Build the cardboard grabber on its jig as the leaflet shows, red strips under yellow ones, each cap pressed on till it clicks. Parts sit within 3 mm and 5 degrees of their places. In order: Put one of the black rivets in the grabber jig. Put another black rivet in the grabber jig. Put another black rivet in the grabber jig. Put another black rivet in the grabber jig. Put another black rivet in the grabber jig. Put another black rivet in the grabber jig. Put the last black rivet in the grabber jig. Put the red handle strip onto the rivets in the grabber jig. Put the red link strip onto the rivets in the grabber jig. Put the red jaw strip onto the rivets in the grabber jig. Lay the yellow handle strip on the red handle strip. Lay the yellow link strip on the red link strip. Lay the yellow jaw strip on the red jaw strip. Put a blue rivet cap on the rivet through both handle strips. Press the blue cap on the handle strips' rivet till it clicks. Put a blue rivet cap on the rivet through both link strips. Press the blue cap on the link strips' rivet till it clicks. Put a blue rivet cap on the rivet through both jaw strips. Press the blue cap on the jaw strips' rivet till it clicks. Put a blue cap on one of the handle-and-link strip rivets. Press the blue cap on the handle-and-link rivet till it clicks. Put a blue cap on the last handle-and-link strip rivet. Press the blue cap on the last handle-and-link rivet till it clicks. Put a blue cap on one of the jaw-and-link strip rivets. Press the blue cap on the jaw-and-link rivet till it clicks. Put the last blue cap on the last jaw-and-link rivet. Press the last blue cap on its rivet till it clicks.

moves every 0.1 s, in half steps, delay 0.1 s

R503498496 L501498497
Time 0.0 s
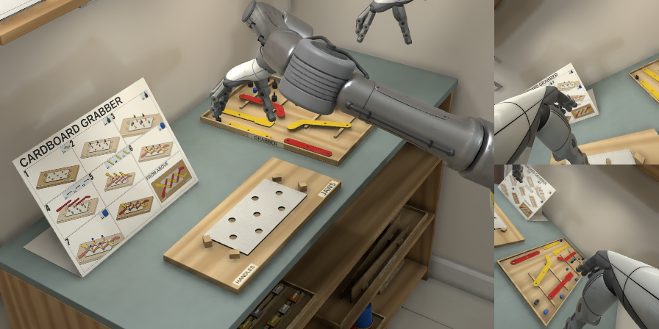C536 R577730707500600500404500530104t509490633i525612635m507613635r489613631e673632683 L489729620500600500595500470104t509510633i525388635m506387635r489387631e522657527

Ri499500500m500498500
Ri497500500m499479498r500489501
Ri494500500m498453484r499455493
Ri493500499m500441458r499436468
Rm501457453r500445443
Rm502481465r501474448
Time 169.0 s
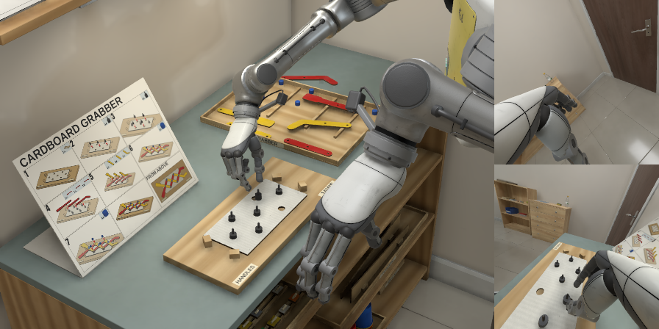C536 R491773613526592472438494422015t515528634i516572636m507547580r490544571e560690686 L522671432500600501571499570104t509510633i525388635m506387635r489387631e613632404

R508490498519508526500
R509488495518508524500
R510490494518508524500
R510492494518508524500
R511498496516508521500e545542491
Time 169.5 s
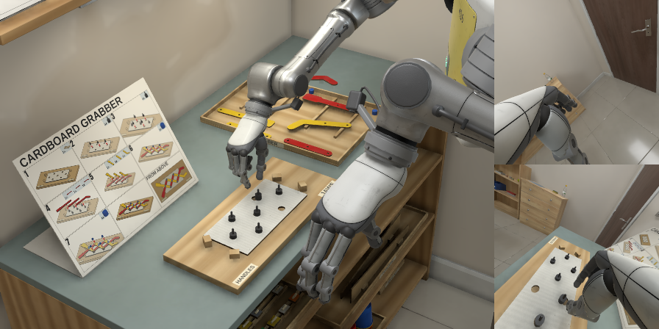C536 R491771613507599486434494425015t515528634i516572636m507547580r490544571e568691690 L522670432500600501571499570104t509510633i525388635m506387635r489387631e614632404

R511504496513506516500e535534490
hold
hold
hold
hold
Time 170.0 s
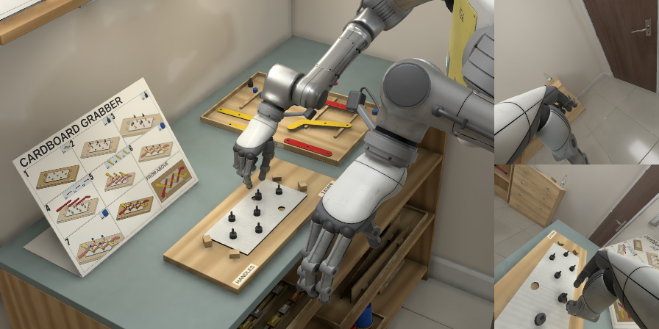C536 R493771613496600495432493427015t515528634i516572636m507547580r490544571e575697688 L522671432500600501571499570104t509510633i525388635m506387635r489387631e613632404

hold
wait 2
R507508496t500503500i500496500
R509518491501500502500t501504500i500495500
R507522492i500495500
R503518498t500504500i500494500
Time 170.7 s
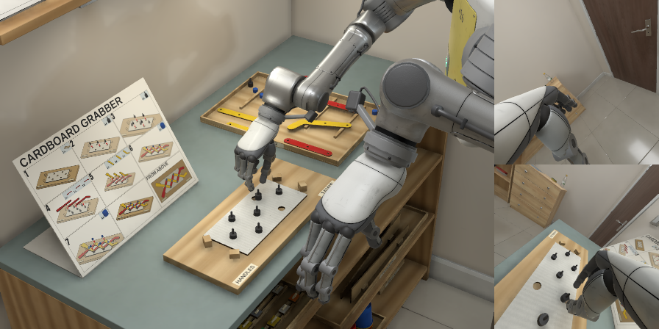C536 R493772612496600495432493427013t515530634i516571636m507547580r490544571e576699687 L522671432500600501571499570104t509510633i525388635m506387635r489387631e613632404

R503512501i501494500
R503508501t501503501i501494500
Rt501503501i501494500
Rt501504500i501494500
Rt501506500i500494500
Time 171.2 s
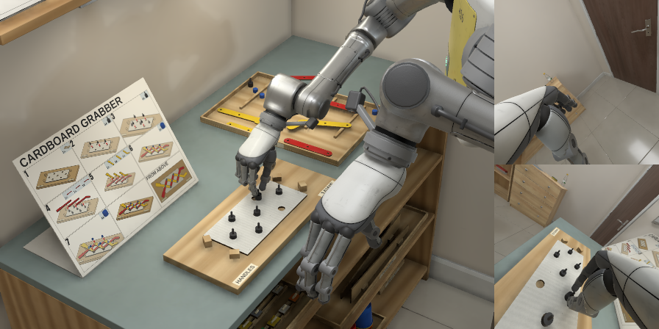C536 R494776611495600495432493427003t516535635i517561636m507547580r490544571e577701686 L522671432500600501571499570104t509510633i525388635m506387635r489387631e613632404

Rt501506500
Rt501505500
Rt500503498i501495498
Rt501507497i502490496m500500498r500500498
Rt501511496i503486495m500500496r500500497
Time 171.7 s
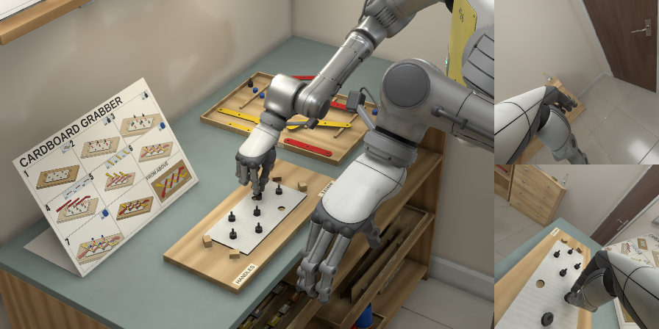C536 R494776611495600495432493427000t517540635i518558636m507547580r490544571e577701686 L522671432500600501571499570104t509510633i525388635m506387635r489387631e613632404

R500496500t501511496i502489496r500500497
R500480500498502501500t501509497i501492497m500500497r500500497
R501462502498508501500t500508498m500500497r500500497
R503460501500520500500t500507498i500493498m500500497r500500497
R500470500500532500500t501506498i501494498m500500497r500500497
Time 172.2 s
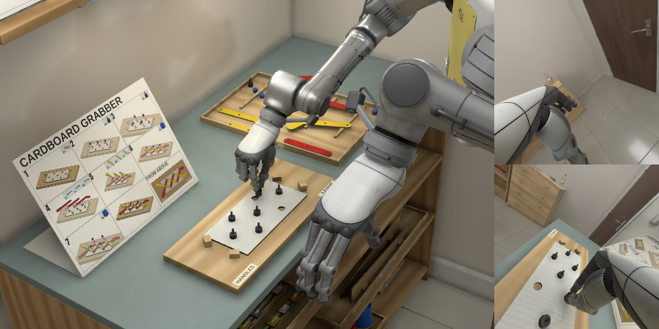C536 R493773611495600495431492428000t517539634i518556635m507547575r490544567e578700687 L522671432500600501571499570104t509510633i525388635m506387635r489387631e613632404

R497482502500538500500i501494498m500500497r500500497
R491492505500540500500t500506498m500500497r500501498
R493506504500540500500t501507498i500498499
R495520503501538502500
R498530501501524502500m500500501
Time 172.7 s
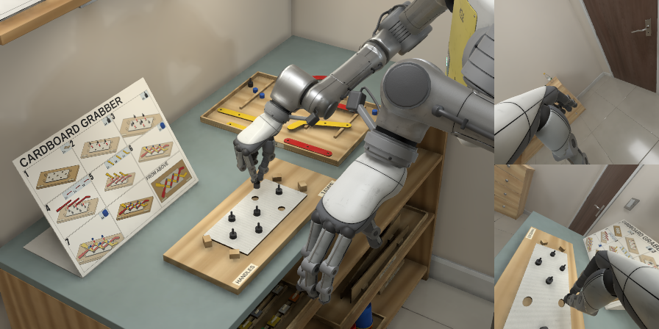C536 R492769612494600496412493454000t516537635i518553635m507547571r490544563e586712679 L522671432500600501571499570104t509510633i525388635m506387635r489387631e613632403

R500532500501510502500
R503522501
hold
R501500502
Rr500500501
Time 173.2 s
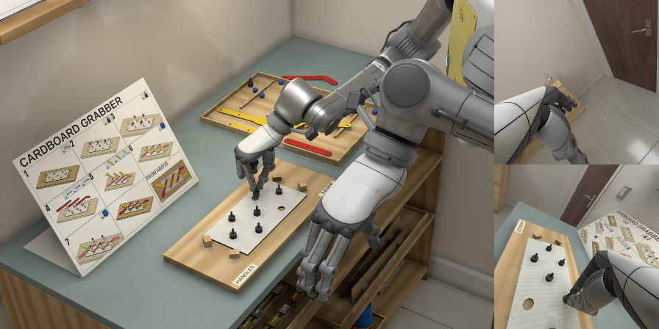C536 R492775612493600497407493464000t516537635i518553635m507547572r490545563e590718673 L522671432500600501571499570104t509510633i525388635m506387635r489387631e613632403

hold
R503500501500502500500
hold
R503498501500500500500
R501498502
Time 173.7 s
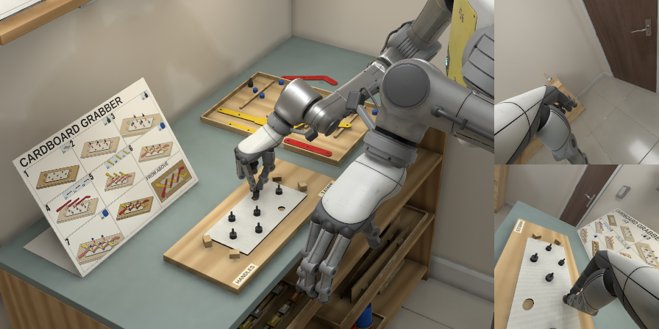C536 R491775612493600497407493464000t516537635i518553635m507547572r490545564e590719672 L522671432500600501571499570104t509510633i525388635m506387635r489387631e613632403

hold
hold
R498502501498500497500
R496506500499500494500
R496506500
